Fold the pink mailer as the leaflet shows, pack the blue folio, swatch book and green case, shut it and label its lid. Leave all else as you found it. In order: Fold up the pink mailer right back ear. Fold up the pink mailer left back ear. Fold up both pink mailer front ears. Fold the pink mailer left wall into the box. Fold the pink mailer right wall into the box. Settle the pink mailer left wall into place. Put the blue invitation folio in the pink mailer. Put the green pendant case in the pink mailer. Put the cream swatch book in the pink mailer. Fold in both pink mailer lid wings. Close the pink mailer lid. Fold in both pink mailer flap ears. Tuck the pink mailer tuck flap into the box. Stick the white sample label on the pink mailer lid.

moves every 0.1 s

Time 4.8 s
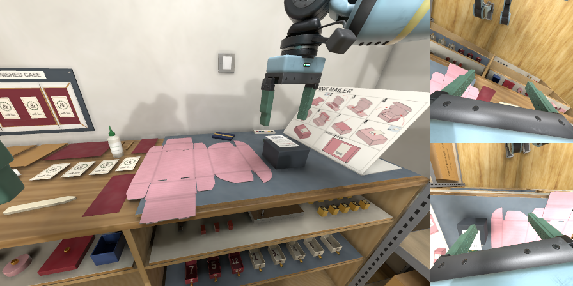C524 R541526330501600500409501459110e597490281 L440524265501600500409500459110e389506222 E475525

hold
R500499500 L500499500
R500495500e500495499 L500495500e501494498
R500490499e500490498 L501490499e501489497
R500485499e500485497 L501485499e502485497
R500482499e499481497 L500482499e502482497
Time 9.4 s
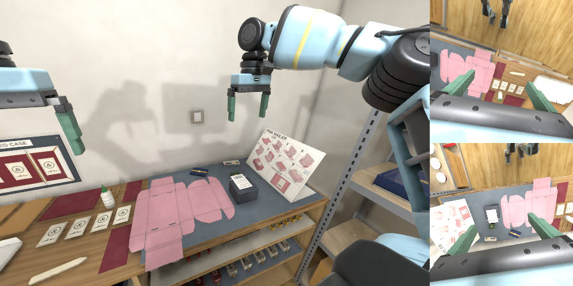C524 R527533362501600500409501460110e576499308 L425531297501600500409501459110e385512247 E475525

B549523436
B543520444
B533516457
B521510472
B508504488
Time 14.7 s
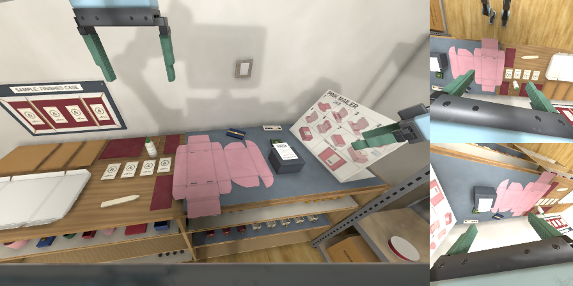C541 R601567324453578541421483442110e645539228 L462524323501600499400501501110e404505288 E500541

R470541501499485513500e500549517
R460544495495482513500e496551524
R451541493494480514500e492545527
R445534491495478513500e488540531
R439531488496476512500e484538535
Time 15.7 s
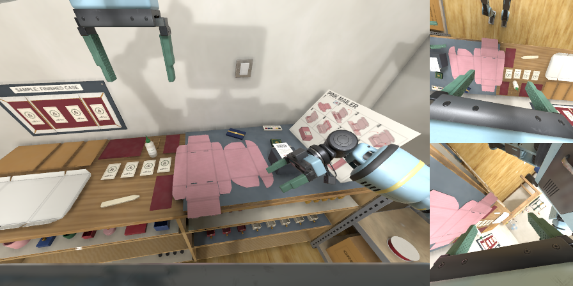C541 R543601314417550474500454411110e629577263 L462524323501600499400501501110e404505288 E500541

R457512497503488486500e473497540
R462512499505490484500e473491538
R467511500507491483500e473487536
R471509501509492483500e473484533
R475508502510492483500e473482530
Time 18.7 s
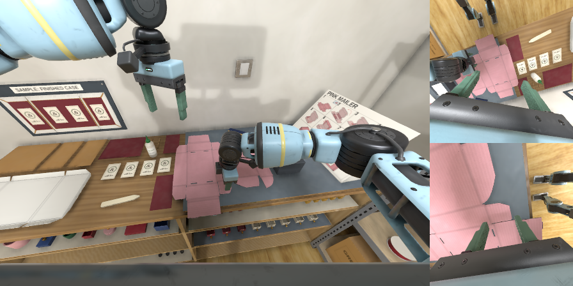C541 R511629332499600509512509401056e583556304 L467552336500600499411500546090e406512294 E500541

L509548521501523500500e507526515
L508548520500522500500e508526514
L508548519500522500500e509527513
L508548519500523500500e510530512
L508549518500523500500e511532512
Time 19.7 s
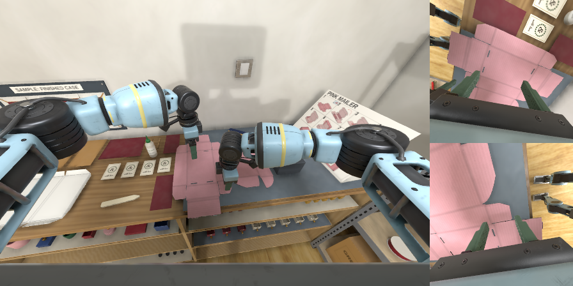C541 R511629332499600509512509401056e583556304 L476605355500600499476501597090e418543306 E500541

L505550513501513500500e516528503
L503551508501507500500e513528501
L502548503e510526500
L501530501
L500510501
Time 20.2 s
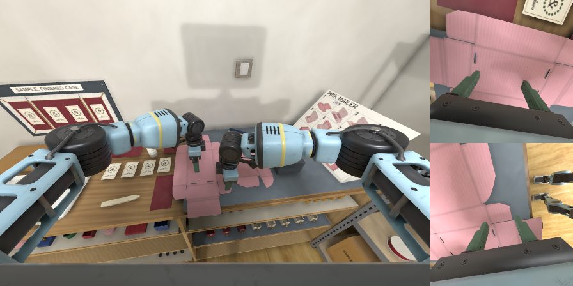C541 R511629332499600509512509401056e583556304 L477629359500600500488500599090e425557306 E500541

hold
hold
hold
hold
R497512499 L499510501
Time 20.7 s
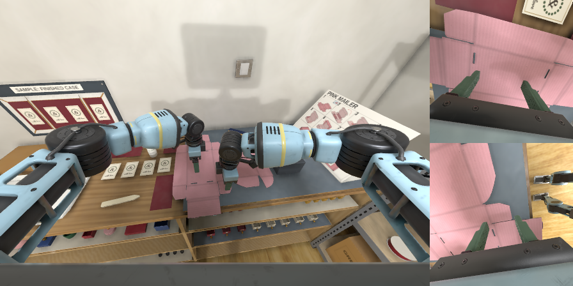C541 R511629332499600509512509401056e583556304 L477630359500600500488500599090e425557306 E500541

R496525499 L498520501
R497531499499499500500 L498526501
R499528500 L498523502500499500500
R500523500 L499520502
R500517500 L500516500
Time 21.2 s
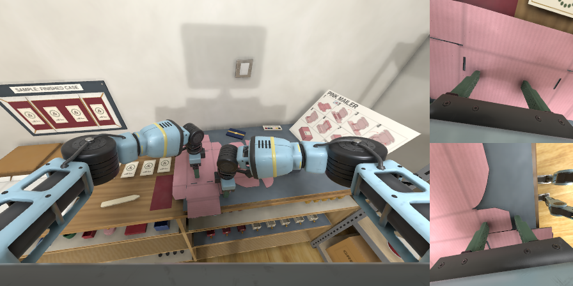C541 R510643331499600508513508401057e580564304 L476642360500600500487500599090e428564306 E500541

R500508500 L500509500
hold
hold
R500504503
R499502506 L500507500
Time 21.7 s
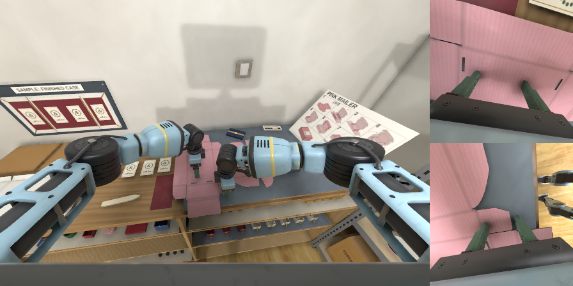C540 R510643332499600506513506401057e579564304 L476642361500600499487501599090e429565306 E500541

R499501509
R499501511
hold
R499501506
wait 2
R500497505
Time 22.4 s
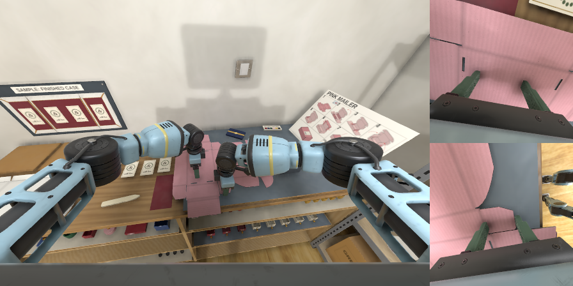C540 R509643334499600507513507401057e578564304 L476642361500600499487501599090e428565306 E500541

R500493505
R500487505
R499485505
R500489500e502490501
R501498494
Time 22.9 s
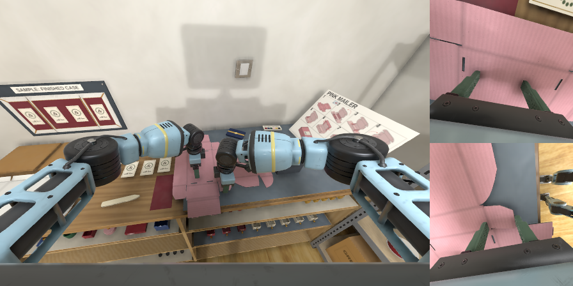C540 R509638334499600508513508401056e579561305 L476642361500600499487501599090e428565306 E500541

R502510493
R501518497
R500514504
R499504508
R499495508502500500500
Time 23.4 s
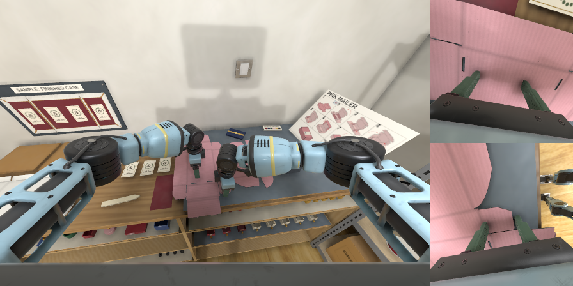C540 R510643334499600508513508401056e579564304 L476642361500600499487501599090e428565306 E500541

R499489506503500500500
R499480508505500501500
R498475513507501501500
R497474520509501501500
R497476524510500502493
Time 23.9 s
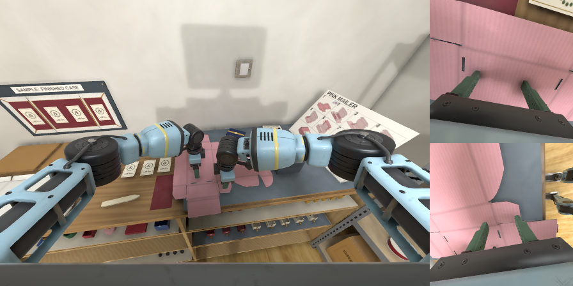C540 R509633339498598518512518402056e580558305 L476642361500600499487501599090e428565306 E500541

R497482524509500502500e499488502
R497489526508500501487
R496497528508500501500
R496504529508500501493
R497513525507500501500
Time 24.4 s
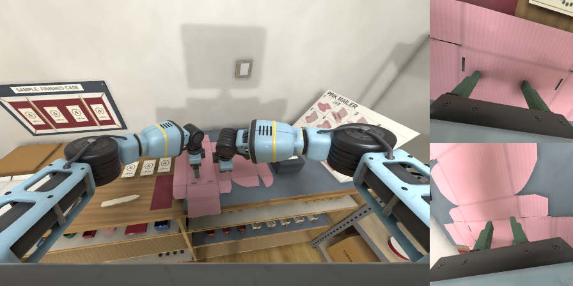C540 R507628352496594533512533406036e578556305 L476642361500600499487501599090e428564306 E500541

R498519521505500501500
R499523515503500500500
R499523511
R499520506
R500515503
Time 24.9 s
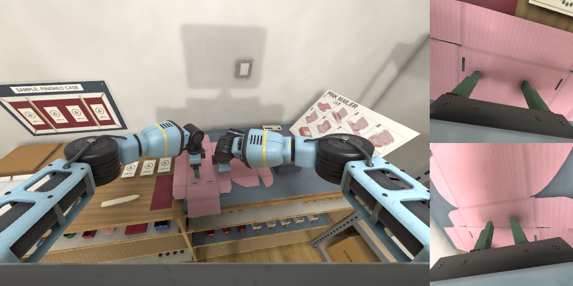C540 R506639360495593537512538408036e574563305 L476642360500600499487501599090e428564306 E500541

R500509501
R499501499
R497488495498500500500e501490502
R492475489496500500500e500482504 L500503499
R484471480493500499500 L500487499
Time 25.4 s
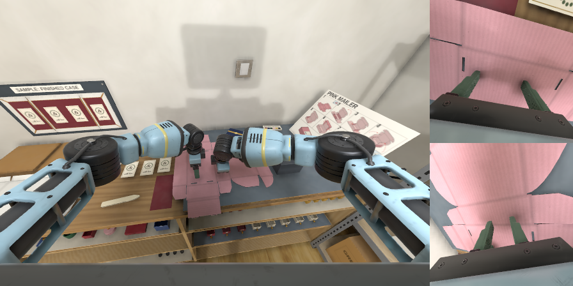C541 R505635357495594535512535407036e573560305 L476642360500600499487501599090e428564306 E500541

R477475471490500499500 L500468500e490478502
R483467479493500499500 L499451501e489469502
R494462492 L499452499e491472501
R500475499 L500472499
L500492500
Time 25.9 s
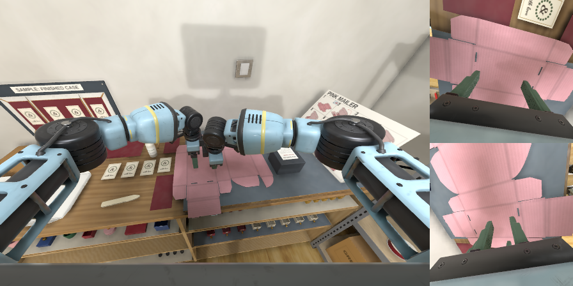C540 R498619349497596527512527404036e571551307 L476622360500600501487499599090e423553307 E500541

L500501501
L500500501
R501502497499500500520 L500502500
R511512485496500500500 L500512499
R520522472492500499500 L501523500
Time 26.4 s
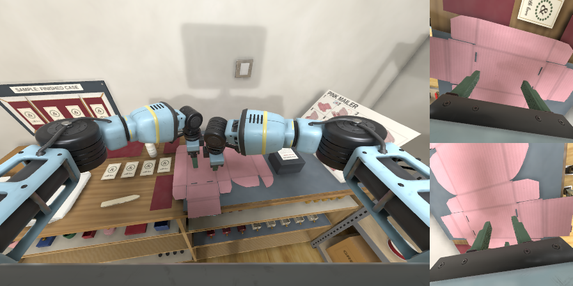C541 R500621347497597524512524404051e573552306 L476624360500600500487500599090e424553307 E500541

R526528466490499499500 L501528500
R524529466490499499500 L501527501
R517536475492500499500e512516495 L500526501
R509540486494500499500 L501526500
R504532494497500499500 L500523500
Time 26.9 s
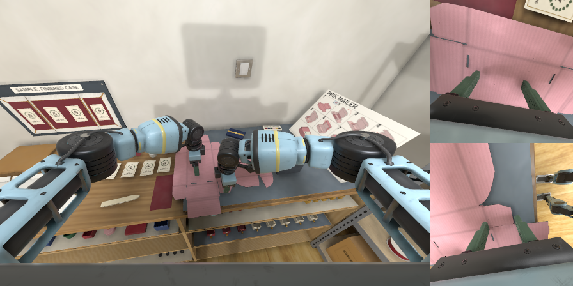C541 R510636333498599510513510401056e581561304 L476637360500600500487500599090e427562306 E500541

R502521498 L500518500
R500509500 L500509500
hold
hold
R499502503 L500505500
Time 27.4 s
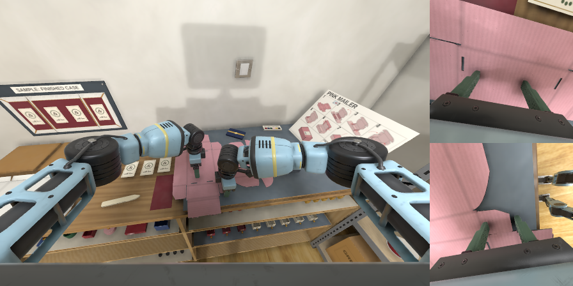C540 R511643332499600508513508401055e580564304 L476642361500600500487500599090e429564306 E500541

R499501505 L500507500
R498501508
R498501509
R499501508
hold
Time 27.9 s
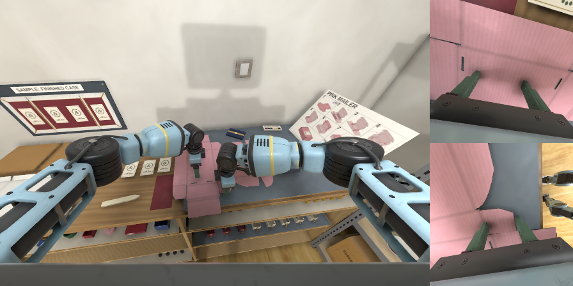C540 R510643334499600507514507401056e579564304 L476642361500600499487501599090e429565306 E500541

hold
R499497504
R499493505
R499487506
R499485506
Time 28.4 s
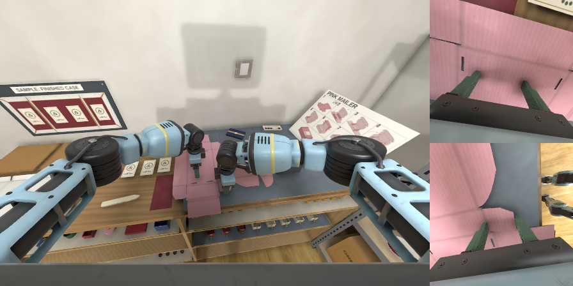C540 R510640335499600507514507401057e579563304 L476642361500600499487501599090e429565306 E500541

R500489500
R501498494
R502509493
R501517497
R500514503e496504500
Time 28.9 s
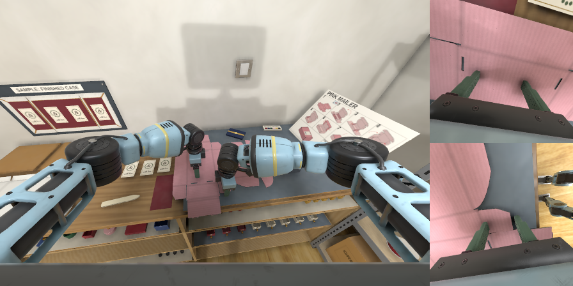C540 R510643332499600508513508401056e580564304 L476642361500600499487501599090e429565306 E500541

R499506507
R499501508
R499500507
R499495505502500501500
R499488505504500501500
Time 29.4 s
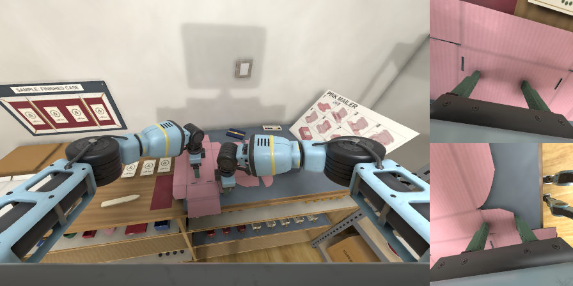C540 R510643334499600508513508401057e579564304 L476642361500600499487501599090e429565306 E500541

R499480508506500501500
R498475512507500501500
R497474519509500501500
R496476524510500502493
R497483526509500502500
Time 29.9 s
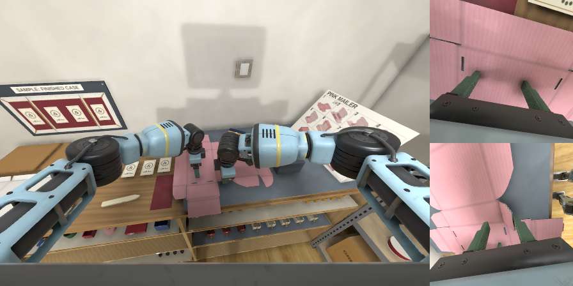C540 R509630342497597523513523404050e581557305 L476642361500600499487501599090e429565306 E500541

R497488527508501501490
R496496528508500501500e493496503
R496503529508500501494
R497512526507500501500
R497519521506500501500
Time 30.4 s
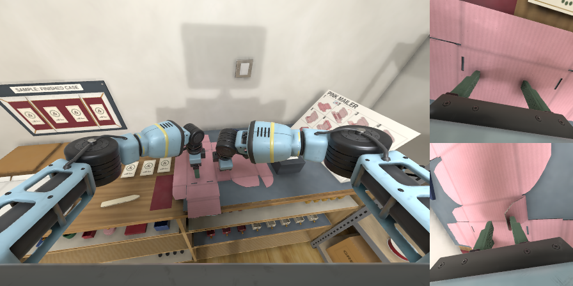C540 R507630355495594535513535407036e578557305 L476642361500600499487501599090e429564306 E500541

R498524515
R499524510
R500520506
R500515503
R500509501
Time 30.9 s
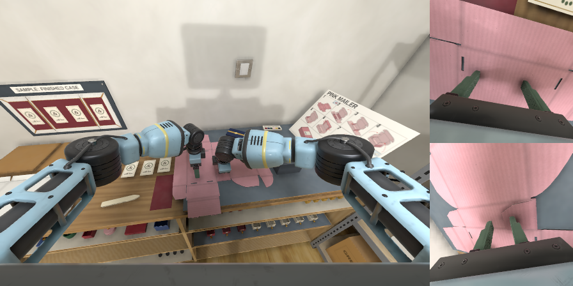C540 R506639360495593537513538408036e574563305 L476642361500600500487500599090e429565306 E500541

R500506500
R497493496498500500500
R492479489496500499500 L500503500
R483473479493500499500e493482503 L500487500e494488501
R478473472491500499500e487482503 L500468500e491477502
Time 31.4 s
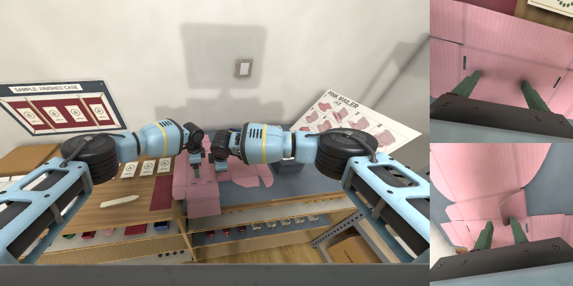C541 R502631352496595530513530406036e573559305 L476638360500600500487500599090e428563305 E500541

R483467479494500499500e492481502 L499451501
R494463491497500500500e499480501 L499453499
R500475498 L500471499
L501491499
L500502500
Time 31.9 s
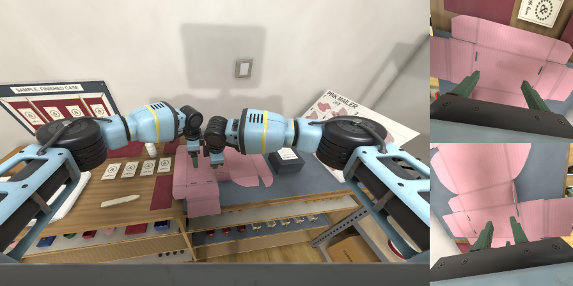C541 R499619349496597526513526404036e571552306 L476623360500600500487500599090e424553307 E500541

R500501501
hold
hold
L500502499
R500502500
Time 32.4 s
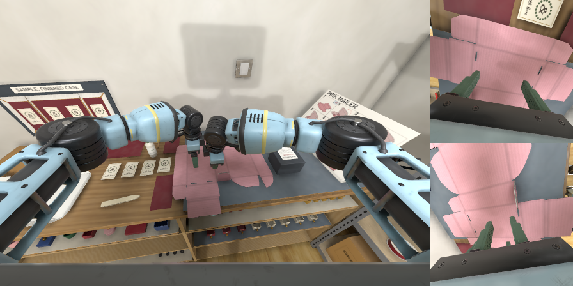C541 R499619349496596526513526404036e571552307 L476623360500600500487500599090e424552307 E500541

hold
hold
hold
R514496486 L509487495500499500460
R528491473 L521475489500499500460
R536487467499500500500 L536482481500500500460
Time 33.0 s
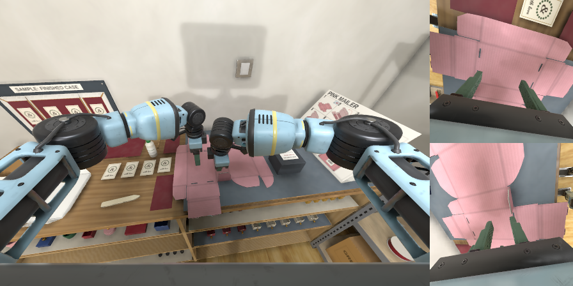C541 R505617344496596526513526404036e580550305 L481617358500600500486500599073e425550307 E500541

R536488465496500499500 L545500474500501500463
R535489465494500499500 L549509473e528503502
R534489466493500499500 L547511475e530503501
R534488465492500499500 L540520478e528510500
R534488465491500498500e532490484 L530529483e524517499
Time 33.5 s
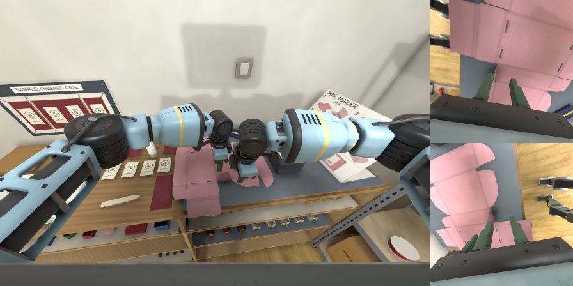C541 R523611325497599517513517402036e599546298 L504621345500600501487499599036e439552307 E500541

R534488465491500498500e532490482 L517532490e516518498
R534488465492500499500e532491479 L505529497
R534489464492500499500 L499530500
R533489467492500498500 L500527500
R520493479 L500517500
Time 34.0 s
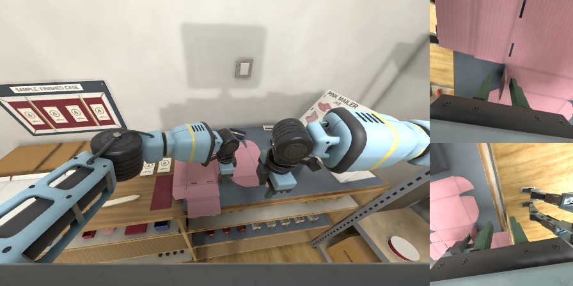C541 R541604306500600503513503401036e616542287 L508637343500600500487500599036e445561306 E500541

R507497493
R500500500499500500500
L499500501500500500464
R500500500 L500500500
hold
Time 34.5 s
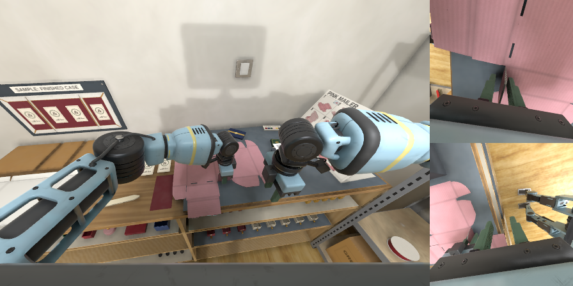C541 R543604305500600501513501401036e618542286 L508639343500600500487500599025e445562306 E500541

hold
hold
hold
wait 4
L500500501
hold
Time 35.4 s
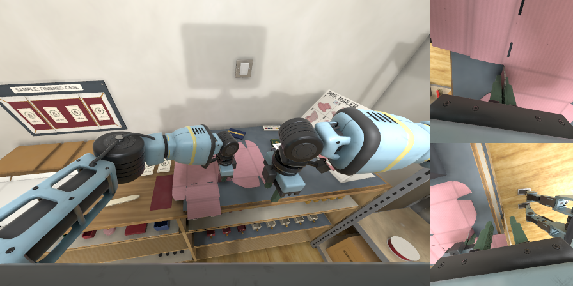C541 R543604305500600501513501401036e618542286 L508639343500600500487500599003e445562306 E500541

hold
hold
L500498500
L500497499
L500498494
L500499486500501500500
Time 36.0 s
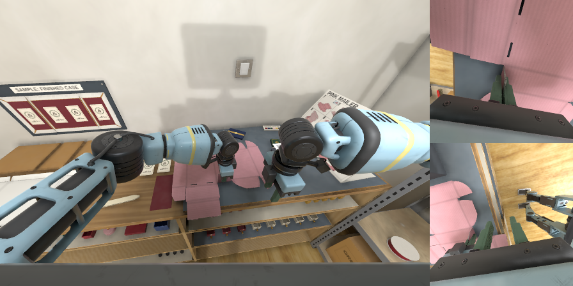C541 R543604305500600501513501401036e617542286 L508638341500600500487500599003e444561306 E500541

L499500474500503500500
L499500465499505499500e484495502
L497500461499506500500e485494501
L496500460499507500500e486495501
L494500459500509500500
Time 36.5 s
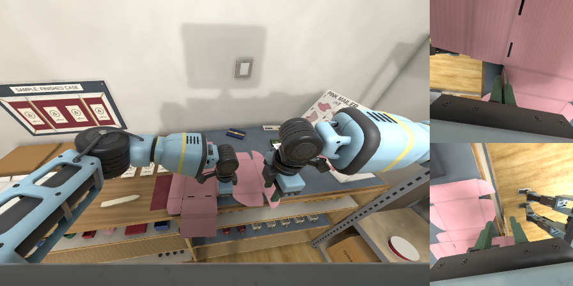C541 R543604305500600501513501401036e618542286 L507638322500600500498500600003e436559307 E500541

R500500500 L490501459499512500500
L486499462499516500500
L482500465499519500500
L479500471500522500500
L478500479500524500500e481492498
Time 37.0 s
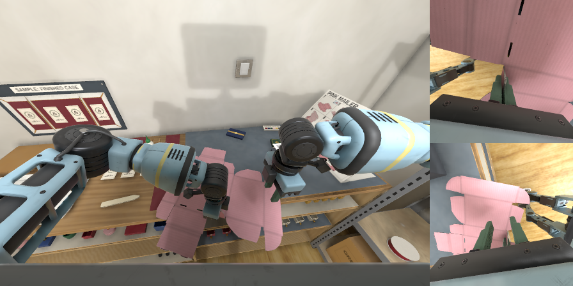C541 R543604305500600501513501401036e618542286 L499638305500600500527500596003e427557306 E500541

L477500487500525500500
L477500494499525501500
L478501498499524501500
L479500502500524500500
L479500506500524500500
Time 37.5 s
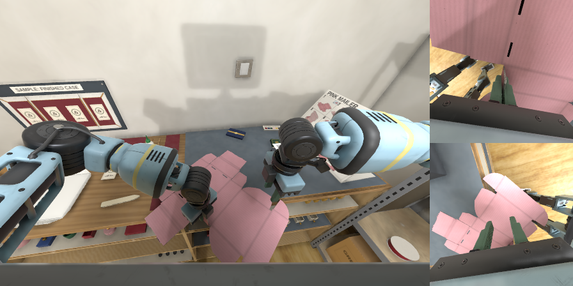C541 R543604305500600501513501401036e617542286 L487638301500600500567500574003e416554305 E500541

L480500509500523501500
L482500511500523501500
L483500512500524500500e487491497
L484500514501524500500e488491497
L485500516501524500500e489493496
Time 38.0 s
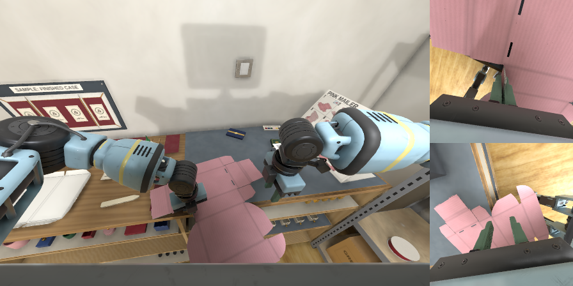C541 R543604304500600501513501401036e618542286 L477638308500600500594500534003e408550303 E500541

L486499517500524501500
L487500516500523501500
L491501513500518500500
L495500509500512500500
L498501505
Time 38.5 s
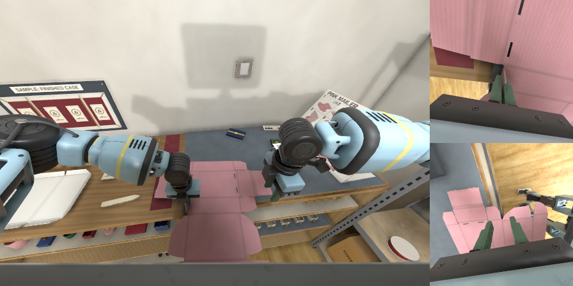C541 R543604305500600501513501401036e618542286 L472638315500600500600500502003e405548302 E500541

L500502501500502500520
L500502499
hold
hold
L500500500
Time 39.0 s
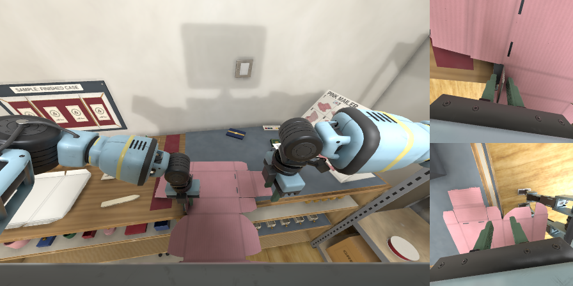C541 R543604305500600501513501401036e617542286 L472639315500600500600500501023e405548302 E500541

hold
hold
R499504503500509500520 L500493500500500500540
R497507505500518500500 L500485500500499500540
R497509506500522500500 L500482500500496500540
R497509506500523500500 L500482500500489500540
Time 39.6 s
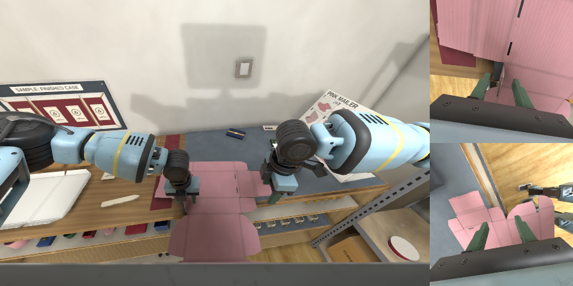C541 R542606306500600501496501400056e616543287 L471635315500600500600500502048e404546301 E500541

R497509505500522500500 L500483500500474500535e497489499
R497509505500522500500 L500483501500459500500e497489499
R497509506500522500500 L501483501500451500500e497492498
R497508506500522500500 L502482502500449500500e498492498
R497508506500522500500 L503484504500450500500e501492499
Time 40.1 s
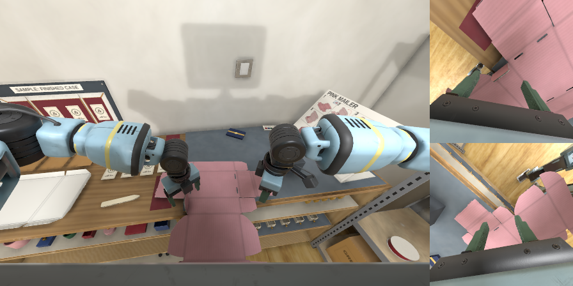C541 R540610309501600501456501410056e614546289 L472625315500600500579500561090e403541300 E500541

R497509506500522501500 L506487507500450499500e504494501
R496509506500522501500 L509490510500449499500e507496503
R497509505500522500500 L510494512500449500500e510498505
R497508506500522500500 L511497512500450500500e513499505
R497508506500522500500 L511498513500450500500e513500505
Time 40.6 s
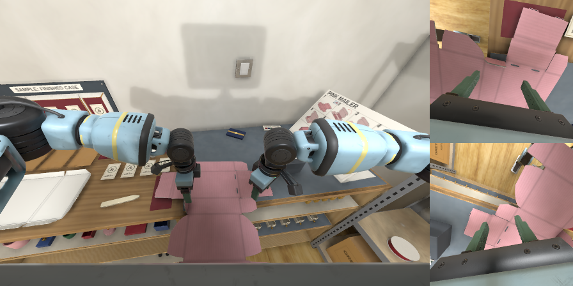C541 R538615312500600500421500439056e612549291 L476619320500600500488500599090e407539302 E500541

R497509505500522500500 L512499513500450499500e513500505
R498511504500522500500e496504503 L511502512500450499500e513502505
R498509505500522500500 L511500513500450500500e514501504
R498509504500522501500 L511502513500450500500e515501504
R498511502500522502500 L510507511500450500500e514503504
